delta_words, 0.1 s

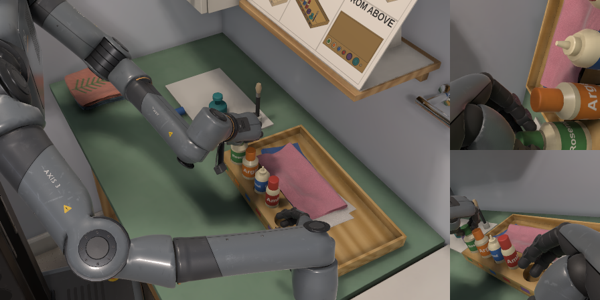R 93 849 653, -58 61 53, 68 1 74, 53, tips 17 12 124, 27 81 125, 6 81 125, -13 40 67. L 33 872 959, -16 78 60, -94 5 -32, 15, tips 18 -29 124, 25 -60 125, 6 -61 125, -14 -42 56. Camera 991, -1 69 72, 100 1 0

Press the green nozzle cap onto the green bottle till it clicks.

R right 0 close 1t500500500i500500500m500500500r500500499 L down 2 close 15t503481494i499511496m500508496r500500500
